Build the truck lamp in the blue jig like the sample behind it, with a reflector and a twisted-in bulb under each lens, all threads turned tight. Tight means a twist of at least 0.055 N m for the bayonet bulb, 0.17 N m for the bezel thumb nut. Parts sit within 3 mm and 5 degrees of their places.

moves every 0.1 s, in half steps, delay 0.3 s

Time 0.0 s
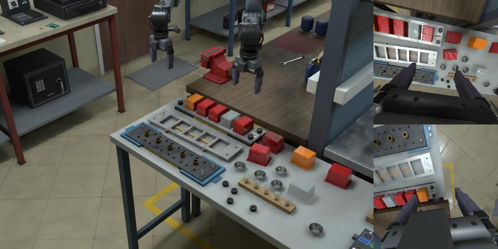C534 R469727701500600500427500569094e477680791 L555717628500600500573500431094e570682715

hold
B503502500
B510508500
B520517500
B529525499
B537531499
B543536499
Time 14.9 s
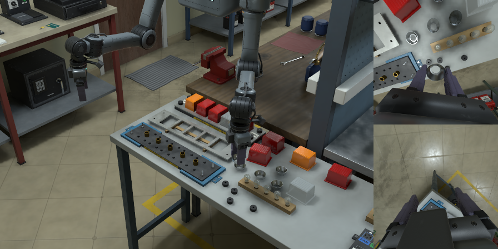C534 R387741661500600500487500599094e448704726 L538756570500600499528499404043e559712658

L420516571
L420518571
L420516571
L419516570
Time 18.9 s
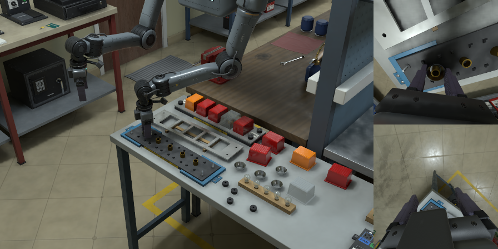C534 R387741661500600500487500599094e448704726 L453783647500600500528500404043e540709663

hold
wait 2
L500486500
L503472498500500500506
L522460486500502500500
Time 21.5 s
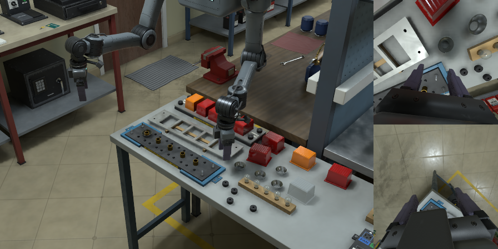C534 R387741661500600500487500599094e448704726 L538773593499600500516500401058e564711678

L595498441499504498500
L595498441
L593500442500502500500
L579516449500502500500
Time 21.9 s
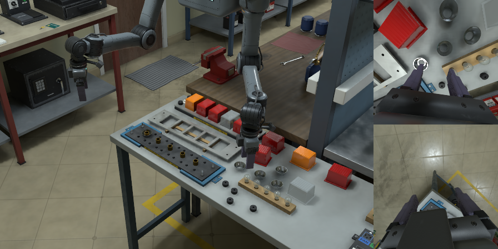C534 R387741661500600500487500599094e448704726 L559772580499600500514500401058e561712668

L562534460499502498500
L535538480
L511532495e511500495
L500518500e501500502
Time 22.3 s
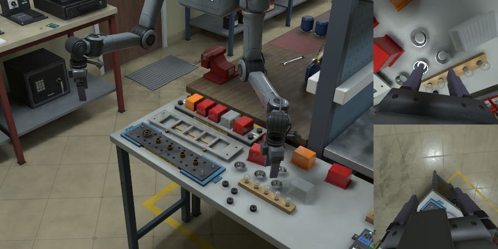C534 R387741661500600500487500599094e448704726 L578775568499600500511500401058e566711655

L498506501
hold
hold
hold
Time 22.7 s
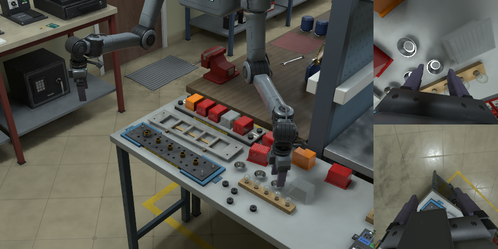C534 R387741661500600500487500599094e448704726 L581780566500600500511500401058e567711654

hold
L500514500
L498526501
L499530503
L500528500
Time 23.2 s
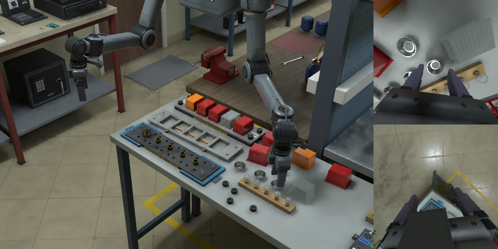C534 R387741661500600500487500599094e448704726 L581781566500600499511499401058e568711654

L502516499
L500504500
L500500500
L500500500500500500484
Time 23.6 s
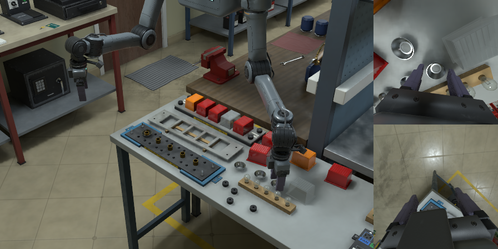C534 R387741661500600500487500599094e448704726 L581787567500600500511500401058e569711653

hold
hold
hold
hold
hold
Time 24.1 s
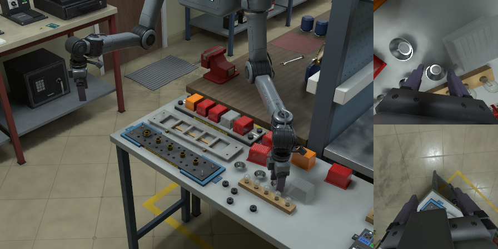C534 R387741661500600500487500599094e448704726 L581787567500600500511500401058e569711653

L500500500500500500497
hold
hold
L500500500500500500496
L500500500500500500508
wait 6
L500488500
L500474500
L500458500
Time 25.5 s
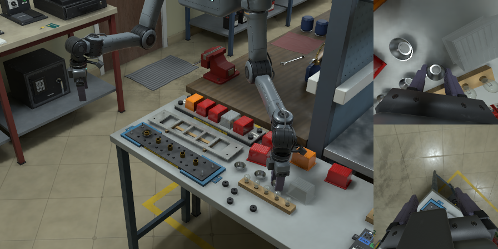C534 R387741661500600500487500599094e448704726 L581787567500600500511500401043e569711653

L496444501
L480436506
L460440512
L430464521
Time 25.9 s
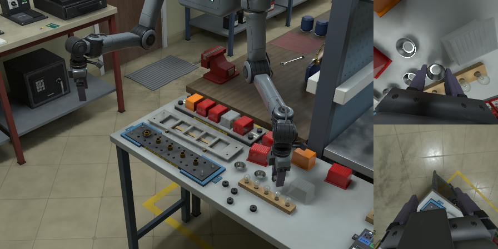C534 R387741661500600500487500599094e448704726 L581778567500600499511499401043e567711655

L409488528
L400500537
L398502538
L399504539
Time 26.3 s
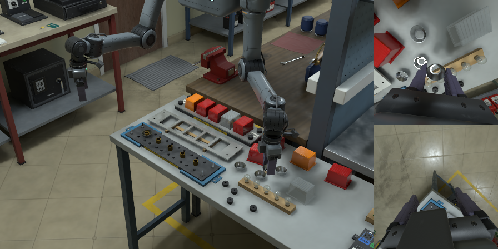C534 R387741661500600500487500599094e448704726 L567770571500600499511499401043e562712661

L400504541
L402504544
L404502546
L405502548
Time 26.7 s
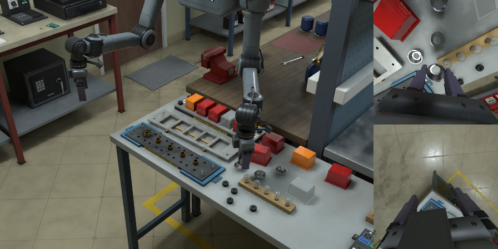C534 R387741661500600500487500599094e448704726 L544770580500600500511499401043e562712668

L406504549
L407504551
L409504554
L410504556
